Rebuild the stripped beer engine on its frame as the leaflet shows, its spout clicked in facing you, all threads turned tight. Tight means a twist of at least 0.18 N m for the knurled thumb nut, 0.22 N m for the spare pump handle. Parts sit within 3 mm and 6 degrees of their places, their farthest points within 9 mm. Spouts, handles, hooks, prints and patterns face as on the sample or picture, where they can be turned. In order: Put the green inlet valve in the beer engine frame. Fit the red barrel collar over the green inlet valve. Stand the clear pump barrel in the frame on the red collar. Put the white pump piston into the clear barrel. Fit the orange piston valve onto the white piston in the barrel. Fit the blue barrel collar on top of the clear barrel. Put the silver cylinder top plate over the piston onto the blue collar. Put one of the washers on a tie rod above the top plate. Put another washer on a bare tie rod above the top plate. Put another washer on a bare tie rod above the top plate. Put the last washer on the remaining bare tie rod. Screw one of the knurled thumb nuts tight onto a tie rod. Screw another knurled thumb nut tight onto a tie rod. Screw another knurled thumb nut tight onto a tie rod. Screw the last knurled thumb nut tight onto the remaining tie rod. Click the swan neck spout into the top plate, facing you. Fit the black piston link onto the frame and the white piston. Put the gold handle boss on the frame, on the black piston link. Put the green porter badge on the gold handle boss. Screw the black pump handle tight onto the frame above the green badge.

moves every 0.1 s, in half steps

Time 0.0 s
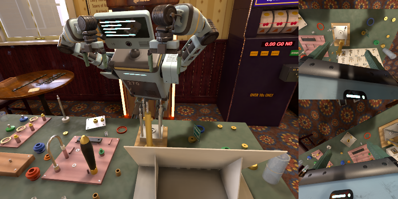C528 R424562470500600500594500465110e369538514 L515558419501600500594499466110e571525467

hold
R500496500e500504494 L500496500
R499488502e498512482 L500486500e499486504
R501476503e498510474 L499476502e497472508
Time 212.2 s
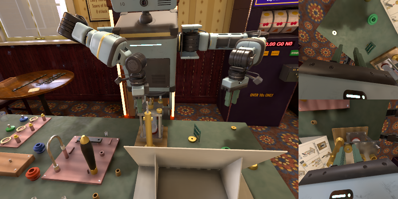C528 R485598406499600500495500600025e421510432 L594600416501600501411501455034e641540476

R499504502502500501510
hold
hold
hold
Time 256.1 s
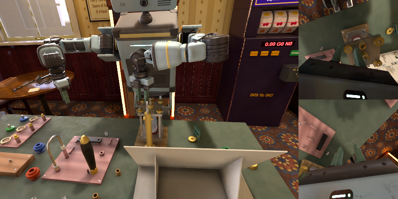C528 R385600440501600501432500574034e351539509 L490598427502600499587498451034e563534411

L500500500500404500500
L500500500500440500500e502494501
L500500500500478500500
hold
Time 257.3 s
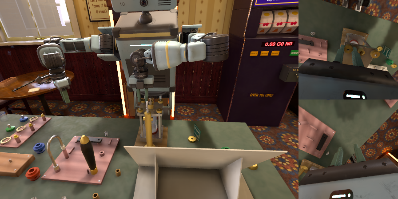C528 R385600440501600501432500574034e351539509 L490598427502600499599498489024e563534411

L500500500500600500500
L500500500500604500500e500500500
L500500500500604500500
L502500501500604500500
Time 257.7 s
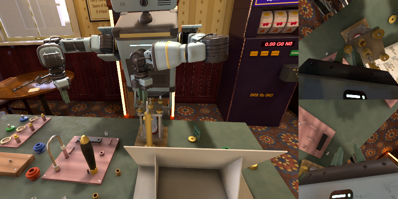C528 R385600440501600501432500574034e351539509 L490598427502600499558498418024e563534411

L502500501500604500500e502500501
L503500499500604500500
L503500499500602500500
L503500499501602498500
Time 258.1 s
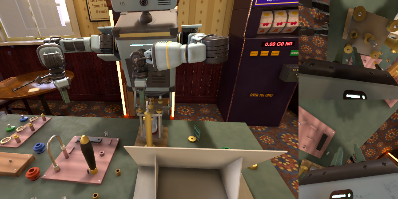C528 R385600441501600501432500574034e351539509 L490598427501600499493499400024e563535411

L503500499501604498500e498496499
L501500496500604500500
L501500496500604500500
L501500496498602499500
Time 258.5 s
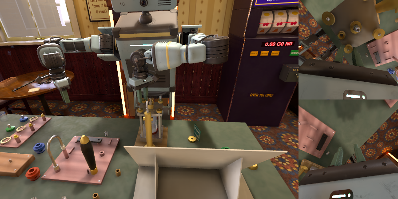C528 R385600441501600501432500574034e351539509 L490598427501600500418501442024e563536411

L501500496498602499500e500496500
L501500496500604500500
L499500496500604500500
L499500496498604499500
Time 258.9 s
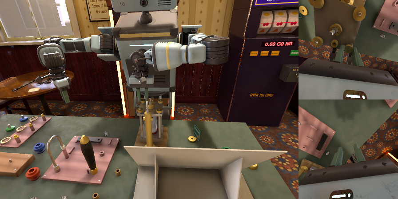C528 R385600441501600501432500574034e351539509 L490598427502600500401502517024e563536411

L499500496497602501500e500496500
L499500496500602500500
L499500496500604500500
L497498497499604502500
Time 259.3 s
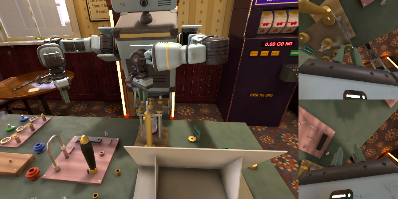C528 R385600441501600501432500574034e351539509 L490599427502600500442502582024e563536411

L497498497499604502500e502496501
L497498497499596502500
L497498497499560502500
hold
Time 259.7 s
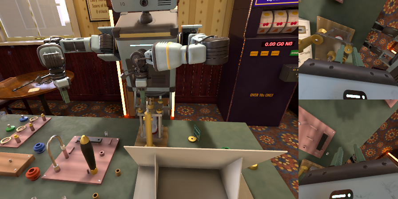C528 R385600440501600501432500574034e351539509 L490599427502600499503500600024e563536411

hold
hold
L496498499500500500510
hold
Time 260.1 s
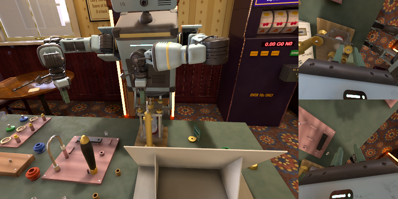C528 R385600440501600501432500574034e351539509 L490598427502600499505500600030e563536411

L498500499
hold
L502500501499476502500
L500500500499434502500
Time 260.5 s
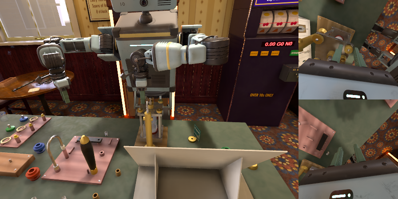C528 R385600440501600501432500574034e351539509 L490598427501600499491501600034e564536411

L500500500500406500500e500496500
L500500500500398500500
L500500500500396500500
L500500500500396500500e500496500
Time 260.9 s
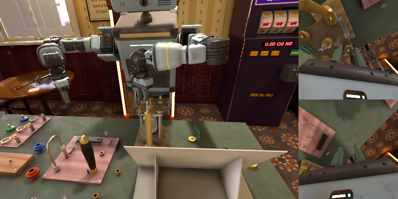C528 R385600440501600501432500574034e351539509 L490598427502600499424502565034e564536411

L500500500500396500500
L500500500500396500500
L500500500500396500500e498498499
L500500500500396500500
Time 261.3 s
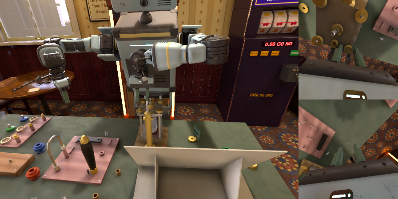C528 R385600440501600501432500574034e351539509 L490598427502600499400502501034e563536411

L500500500500398500500
L500498500500398500500e497494501
L500500500500396500500
L500500500500396500500
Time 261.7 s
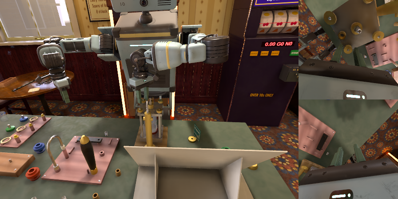C528 R385600440501600501432500574034e351539509 L490598427502600499435500424034e563535411

L500500500500396500500e500498500
L501500498500396500500
L500500500500398500500
L500500500500398500500e500496500
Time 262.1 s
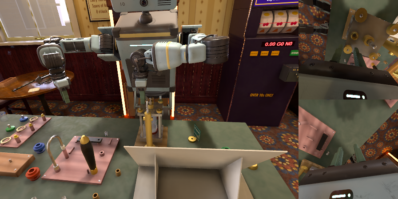C528 R385600440501600501432500574034e351539509 L490598427502600499508499400034e563535411

L500500500500396500500
L500500500500396500500
L500500500500396500500e500496500
L500500500500396500500
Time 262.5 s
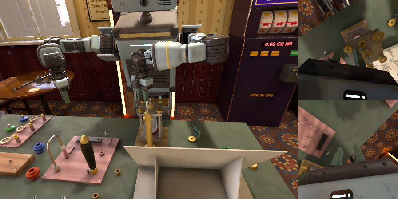C528 R385600440501600501432500574034e351539509 L490598427502600499576498436034e563534411

L500500500500396500500
L500500500500398500500e500496500
L500500500500420500500
L499500502500462500500
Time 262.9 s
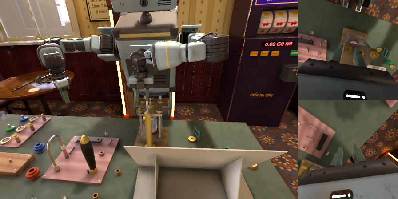C528 R385600440501600501432500574034e351539509 L490598427502600499600498495034e563534411

hold
L500500500500500500500
L500500500500500500466
hold
hold
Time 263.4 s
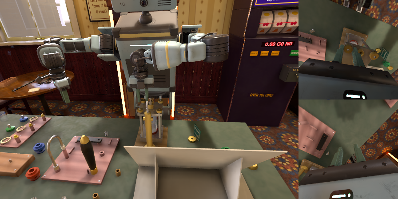C528 R385600440501600501432500574034e351539509 L490598427502600499600498496025e563534411

hold
L500500500500508500500
L500500500500544500500
L500500500500582500500
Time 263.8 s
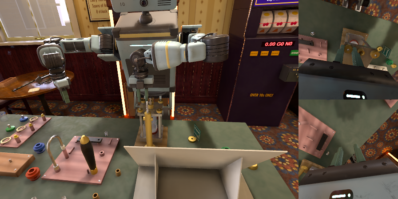C528 R385600440501600501432500574034e351539509 L490598427502600499599498489024e563534411

L500500500500600500500e502500501
L500500500500602500500
L500500500500604500500
L501500498500604500500e500500500
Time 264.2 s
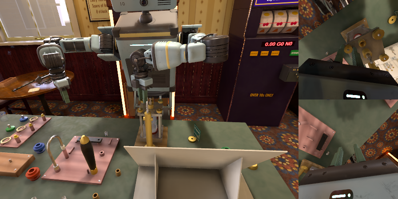C528 R385600440501600501432500574034e351539509 L490598427502600499566498425024e563535411

L501500498500604500500
L501500498500604500500
L501500498500604500500
L501500498501602498500e498498499
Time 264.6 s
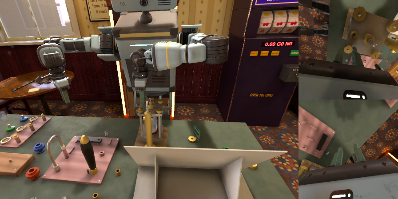C528 R385600441501600501432500574034e351539509 L490598427502600499483499401024e563535411

L501500498501602498500
L501500498500604500500
L501500498500604500500e502498501
L501500498500604500500
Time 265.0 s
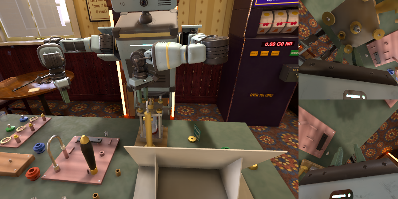C528 R385600440501600501432500574034e351539509 L490598427502600499419501442024e563535411

L501500498500604500500
L501500496500604500500
L499500497500602500500e500498500
L499500497500602500500
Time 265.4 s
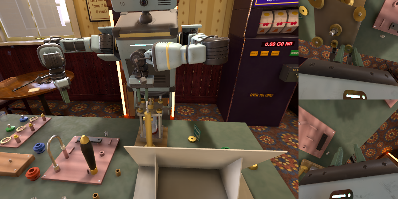C528 R385600441501600501432500574034e351539509 L490598427502600500401502516024e563536411

L499500497500604500500
L499500497500598500500
L499500497499560502500
L499498497499522502500
